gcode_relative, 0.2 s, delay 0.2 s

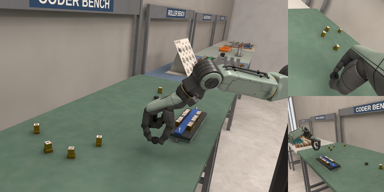R 581 -236 933, 0 -1 -100, 51 -86 1, 8, tips 20 37 148, 21 76 149, 8 53 81, -13 49 72. Base. Camera 1103 350 1323, -59 -75 -31, -80 59 9

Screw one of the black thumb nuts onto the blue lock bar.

G91 G1 X-48.5 Y-19.0 Z-0.1 A-0.4 B0.0 C-8.6 S0.0
M100 (middle) 0.0 1.0 -0.9
M100 (ring) 0.0 0.8 -1.5
